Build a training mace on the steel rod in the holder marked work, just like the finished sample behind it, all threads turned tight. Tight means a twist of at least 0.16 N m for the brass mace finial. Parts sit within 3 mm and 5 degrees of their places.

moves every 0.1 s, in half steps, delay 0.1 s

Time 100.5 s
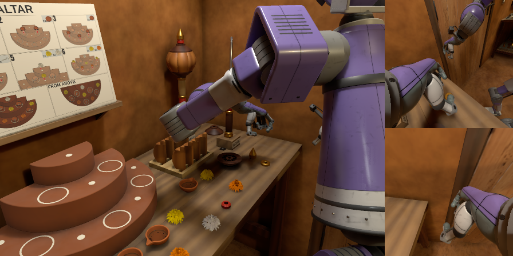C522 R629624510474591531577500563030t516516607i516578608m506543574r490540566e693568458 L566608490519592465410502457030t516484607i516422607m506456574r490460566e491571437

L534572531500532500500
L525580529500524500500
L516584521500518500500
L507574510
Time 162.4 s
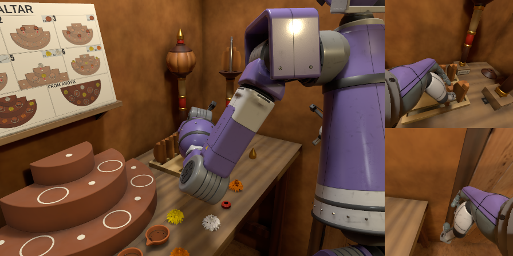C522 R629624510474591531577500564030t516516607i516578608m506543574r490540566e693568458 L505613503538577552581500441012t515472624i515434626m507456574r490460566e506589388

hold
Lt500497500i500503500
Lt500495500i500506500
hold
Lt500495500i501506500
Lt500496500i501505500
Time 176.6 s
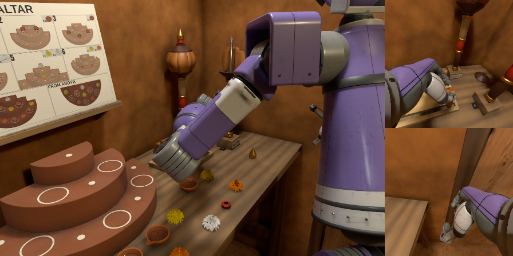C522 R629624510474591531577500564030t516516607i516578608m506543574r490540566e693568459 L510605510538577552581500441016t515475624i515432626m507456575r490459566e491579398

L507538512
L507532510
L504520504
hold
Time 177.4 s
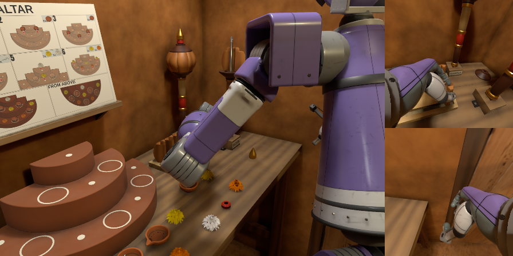C522 R629624510474591531577500564030t516516607i516578608m506543574r490540566e693568459 L512613512538577552581500442010t515471624i515436626m507456575r490459566e495584400

Lt500496500i501507500
Lt500496500
Lt500499500i500503499
Lt500493498i501508497m500500499r500500499
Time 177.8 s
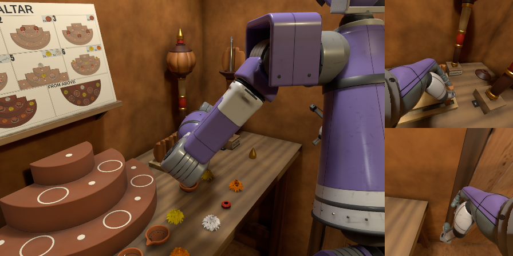C522 R629624510474591531577500564030t516516607i516578608m506543574r490540566e693568459 L512613512538577552581500442004t515468625i516441626m507456575r490459566e495584400

Lt501488496i502513495m500500497r500500497
Lt501491497i502509497
Lt500493498i501507498m500500497r500500497
Lm500500497r500500497
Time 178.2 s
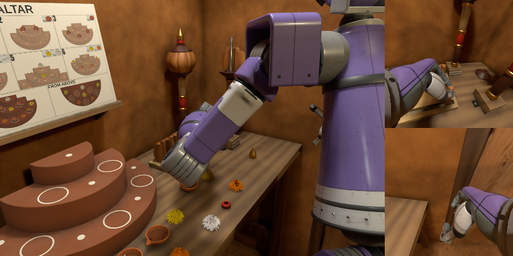C522 R629624510474591531577500564030t516516607i516578608m506543574r490540566e693568459 L512613512538577552581500442003t515467624i516443626m507456572r490459563e495584400

Lm500500497
Lt501493498m500500497r500500497
L500496500
L500480500m500500497r500499498
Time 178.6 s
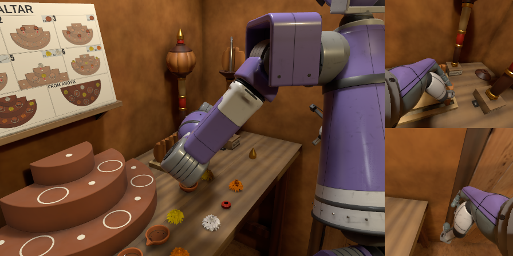C522 R629624510474591531577500564030t516516607i516578608m506543574r490540566e693568459 L512613512538577552581500442003t515467624i516442626m507456568r490459560e495584400

L500460500
L500438500m500500497r500499498e474478514
L500422500i501509497r500499498
L497412500t501491497i502511496m500500498
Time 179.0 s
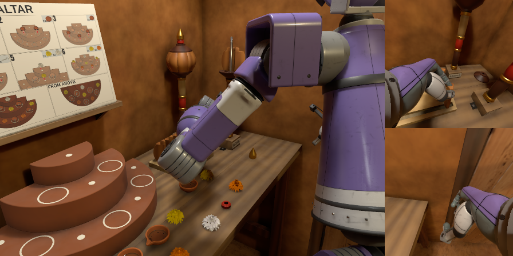C522 R629624510474591531577500564030t516516607i516578608m506543574r490540566e693568459 L512603512537577552581500442003t515467624i516442626m507456565r490458557e490580402

L496408502t501489497i502512496r500499499
L487408502t501488496i502513495m500499498
L477412501t502486495i503514494e465456520
L458414501500500497500t502484495i503516494e461446510
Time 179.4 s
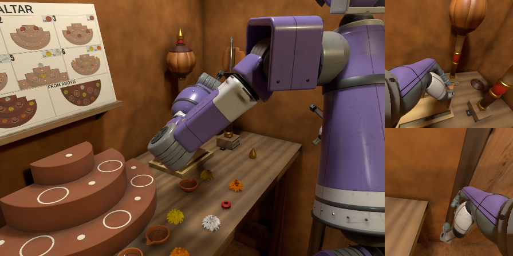C522 R629624510474591531577500564030t516516607i516578608m506543574r490540566e693568459 L511586513538577552581500442003t515467624i516443626m507455564r490457556e486575406

L441412502501500496500
L438406505501502493500
L449398507501502493500t501485495
L465392511503500494500
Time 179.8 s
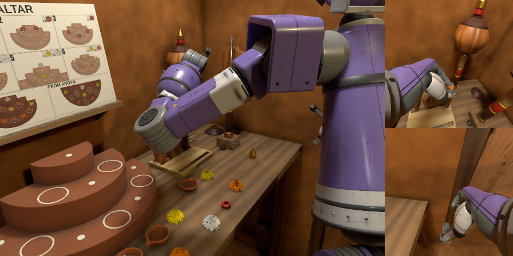C522 R629624510474591531577500564030t516516607i516578608m506543574r490540566e693568458 L500567513540575552581498441003t515466624i517443626m507455563r490457556e478564408

L476386514
L495388517500500497500
L512390519498500496500
L529398522498498496500
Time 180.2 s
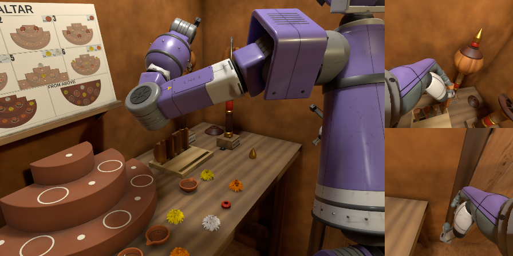C522 R629624510474591531577500563030t516516607i516578608m506543574r490540566e693568458 L495544516543573553581495441003t515466624i517443626m507455563r490457556e473551417

L539412526497498497500
L548436539
L553460555500500497500
L559480572501500496500t503486495
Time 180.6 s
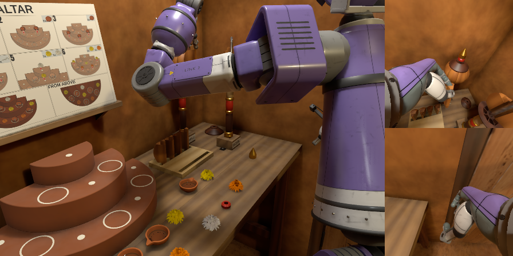C522 R629624510474591531577500563030t516516607i516578608m506543574r490540566e693568458 L504525523544574551581492442003t515466624i517443626m507455563r490457556e478542441

L559488583501500496500
L559496586503500494500
L558500582
L557506567504500496500
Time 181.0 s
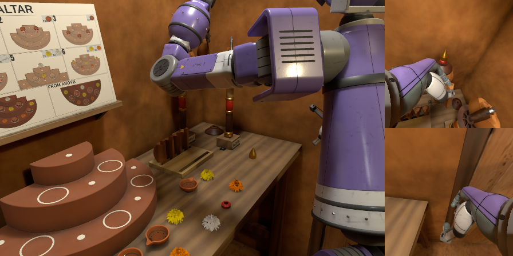C522 R629624510474591531577500563030t516516607i516578608m506543574r490540566e693568459 L515523538546572551581489442003t516466624i517443626m507455563r490457556e486541454

L554510545
L549514521
L540514504
L524510498
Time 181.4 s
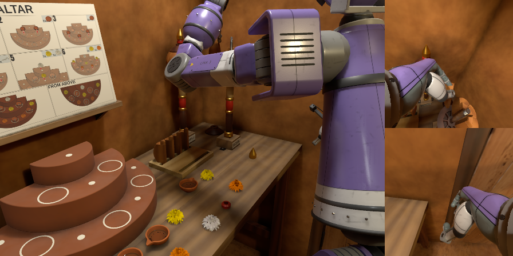C522 R629624510474591531577500563030t516516607i516578608m506543574r490540566e693568459 L527525548548571552581489442003t516466624i517443626m507455563r490457556e495542463

hold
hold
hold
L500500500
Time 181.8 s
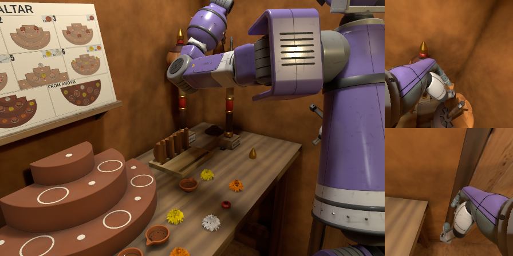C522 R629624510474591531577500564030t516516607i516578608m506543574r490540566e693568458 L530526548548571552581489442003t516466624i517443626m507455563r490457556e496543464

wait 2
L503502494500492497500
L505506491500486497500
L507508490500484497500
L507506493500486497500
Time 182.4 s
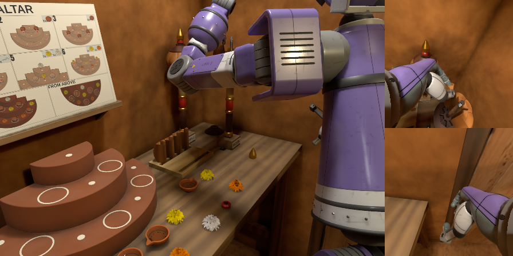C522 R629624510474591531577500564030t516516607i516578608m506543574r490540566e693568458 L530527547546570555583488446003t516466624i517443626m507455563r490457556e497543464

L504508496500490497500
L500508497
L494508497
L491504497
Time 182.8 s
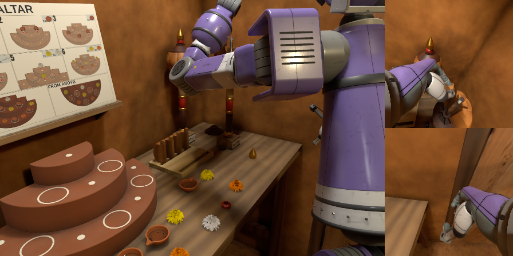C522 R629624510474591531577500563030t516516607i516578608m506543574r490540566e693568458 L531528546543569558587486452003t516466624i517443626m507455563r490457556e498545464

L490504496
L491504495e488498492
L497506497
L500506500
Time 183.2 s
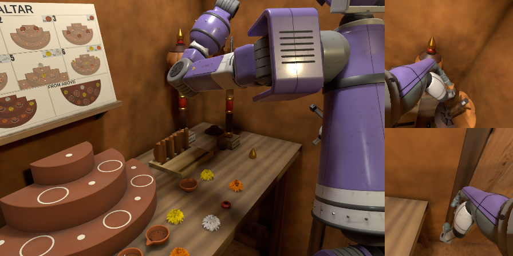C522 R629624510474591531577500564030t516516607i516578608m506543574r490540566e693568459 L529530545543569558587486452003t516466624i517443626m507455563r490457556e496545463

hold
hold
hold
L510500504495500506500
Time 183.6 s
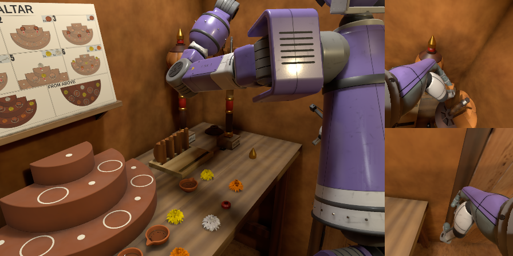C522 R629624510474591531577500564030t516516607i516578608m506543574r490540566e693568459 L529530545543569558587486452003t516466624i517443626m507455563r490457556e495545462

L517500508492502512500
L519500512493510513500
L517502514495520511500
L510500512497530506500
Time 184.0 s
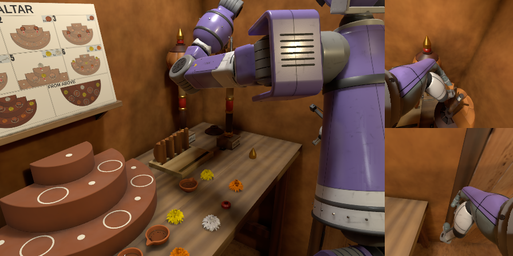C522 R629624510474591531577500563030t516516607i516578608m506543574r490540566e693568459 L533531547541575551584491446003t516466624i517443626m507455563r490457556e498543466

L506500511499536501500
L502500513500538500500
L503500511501538499500
L506500511501538499500
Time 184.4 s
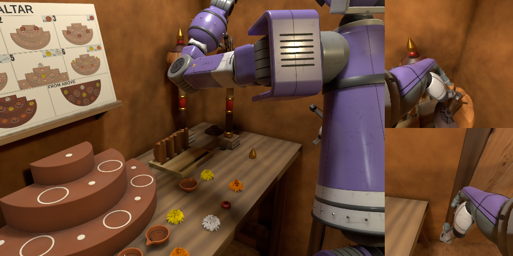C522 R629624510474591531577500564030t516516607i516578608m506543574r490540566e693568459 L534531549553576538567491426003t516467624i517443626m507455563r490457556e496543464

L506500511501538499500
L507500510500538500500
L507500510500538500500
L509500508501538499500
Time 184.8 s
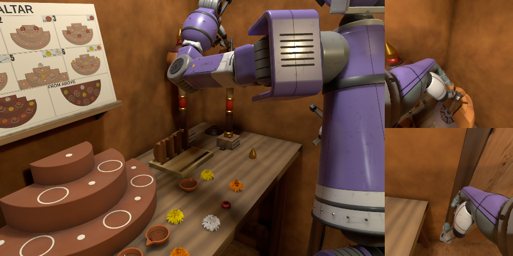C522 R629624510474591531577500564030t516516607i516578608m506543574r490540566e693568459 L536531551560576525547491412003t516467624i517443626m507455563r490457556e496543464

L509500508501538499500
L509500508500534500500t501488496i502514494
L507500507500528500500t501493498i501509496
L506500503500518500500t500494499i500507498
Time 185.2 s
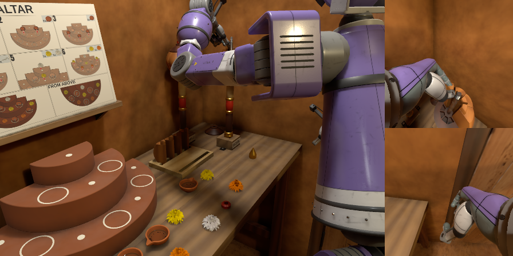C522 R629624510474591531577500563030t516516607i516578608m506543574r490540566e693568459 L538531552565576508522491403003t516467624i517443625m507455563r490457556e499541467

Lm500501501
hold
Lr500500501
Lt500494498i501505498
Lt500498499i500502499r499500500
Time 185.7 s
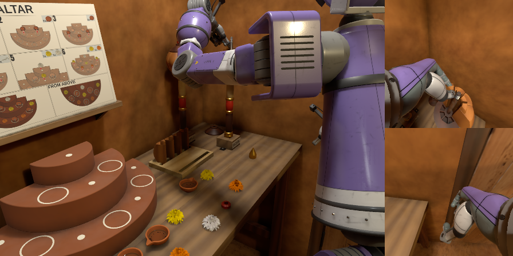C522 R629624510474591531577500564030t516516607i516578608m506543574r490540566e693568459 L538531552565576505517491402004t516468624i516443626m507456563r490457557e500540468

Lt500501500i500499500r500500499
Lt500501500i500499500
Lt500502500i500498500
Lt500503500i499498500
Lt500504500i499496500
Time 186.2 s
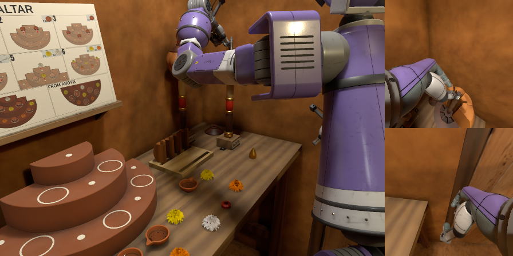C522 R629624510474591531577500564030t516516607i516578608m506543574r490540566e693568459 L538531552565576505517491402006t516470624i516441626m507456564r490457556e500540468

Lt500501500i499495500m500501503r500502504
hold
Lm500500502r500501503
L500498500m500500502
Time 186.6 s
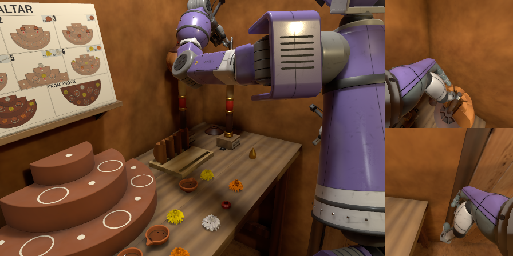C522 R629624510474591531577500564030t516516607i516578608m506543574r490540566e693568459 L538531552565576505517491402010t516471624i515436626m507456566r490459559e500540468

L500490503
L500482503
L500480503m500500501r500500501
L500480506t499499500m499500502r500501504
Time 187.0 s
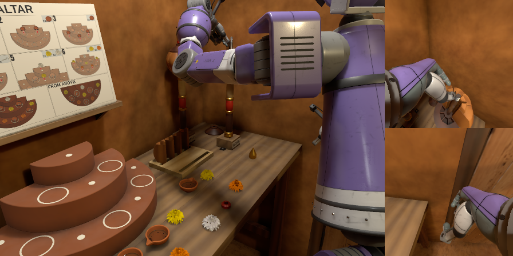C522 R629624510474591531577500563030t516516607i516578608m506543574r490540566e693568459 L538528552565576505517491402011t516472624i515436626m507457568r490459560e501538469

L502488518m499500505r500501505
L504498528
L504508523m500500504r500500502
L502512507r500500502
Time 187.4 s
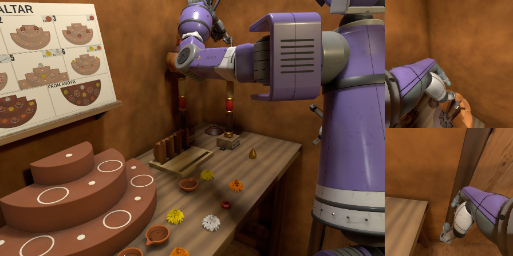C522 R629624510474591531577500563030t516516607i516578608m506543574r490540566e693568459 L539526556565575505517491402010t515471624i515435626m506457572r490460564e503535471

L500514497e491508492
L501514493
L503512491
L504512493
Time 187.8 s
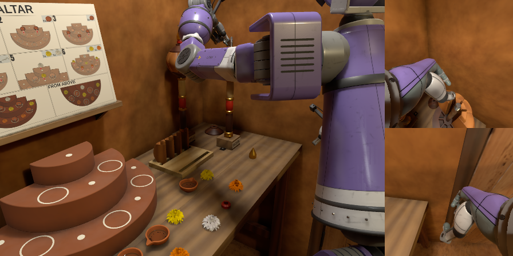C522 R629624510474591531577500564030t516516607i516578608m506543574r490540566e693568459 L539529556565576505517491402010t515471624i515435626m506457573r490460566e502536470

L501508496
hold
L500506500t496500500
hold
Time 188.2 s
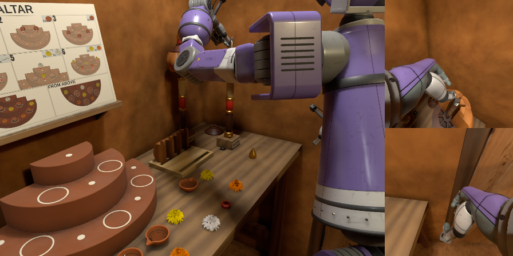C522 R629624510474591531577500564030t516516607i516578608m506543574r490540566e693568459 L540530555565575505517492402009t518470624i515435626m506457573r490460566e501537469

L497502500t495503500i500498500
L486486498t495505500i500497500
L470470491500498500500t495506500m500500501
L459464470503494500500t498503500
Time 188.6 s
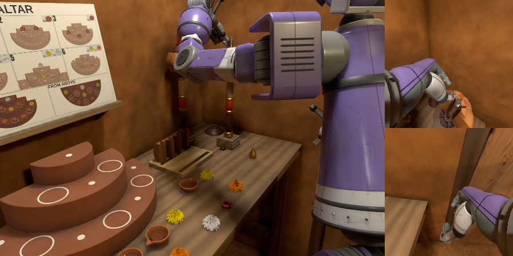C522 R629624510474591531577500564030t516516607i516578608m506543574r490540566e693568458 L538528554565575505517491402013t514473624i515434626m506457574r490460566e501537469

L457476446501490499500t501500500
L468512423503486497500t502499500
L480548410503482497500
L484568406501480496500
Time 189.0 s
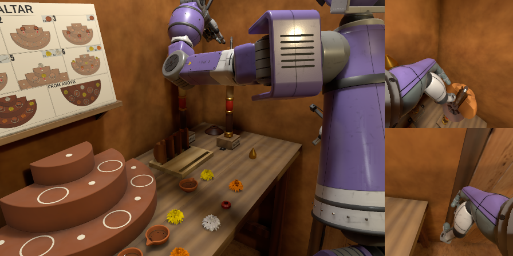C522 R629624510474591531577500564030t516516607i516578608m506543574r490540566e693568459 L530527542565575512526493404015t514474624i515433626m506457574r490460566e493539462

L480570407501480496500
L472572410501480496500
L465574415503480497500
L462568426503482497500e454500364
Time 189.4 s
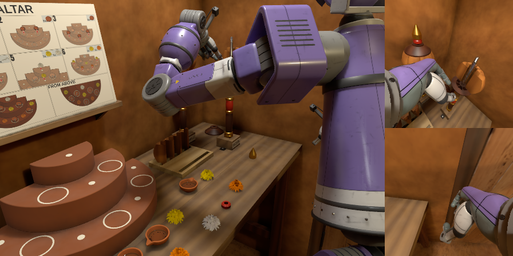C522 R629624510474591531577500564030t516516607i516578608m506543574r490540566e693568458 L525541524564573524541494409015t515474624i515433626m506457574r490460566e480552439

L461562436503486497500e463484372
L461558445503488497500e490512397
L457562446503486497500e521564416
L447566445503482497500e540584419
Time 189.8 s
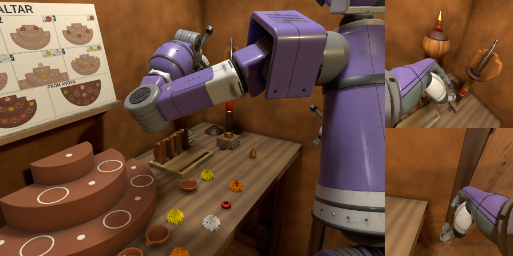C522 R629624510474591531577500564030t516516607i516578608m506543574r490540566e693568458 L516554511563570534550496414015t515474624i515433626m506457574r490460566e474553413

L436572446501480499500e550582415
L427576446501480499500
L422576452503478497500
L416578455503478497500
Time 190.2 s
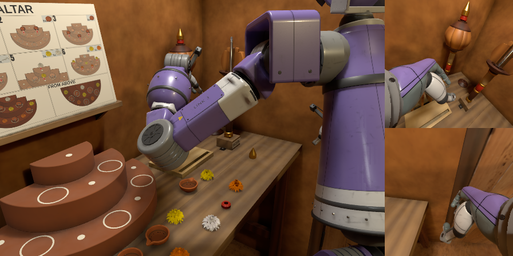C522 R629624510474591531577500564030t516516607i516578608m506543574r490540566e693568458 L500570499558568545564497423015t515474624i515433626m506457574r490460566e486573391

L414574463504478498500
L411570469503478500500
L410566476503480500500
L409568483504480498500
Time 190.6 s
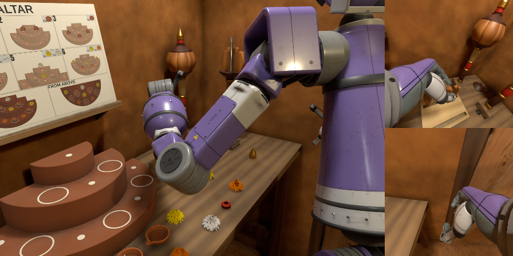C522 R629624510474591531577500564030t516516607i516578608m506543574r490540566e693568458 L481585493551566556575499433015t515474624i515433626m506457574r490460566e496579381

L423576491504482498500
L446582499503486500500
L473576505
L492564506
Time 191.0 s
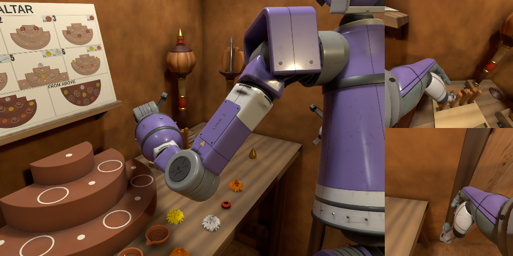C522 R629624510474591531577500564030t516516607i516578608m506543574r490540566e693568459 L469599492546564561580499441015t515474624i515433626m506457574r490460566e499582381

L502536504
L501514501500498500500
hold
hold
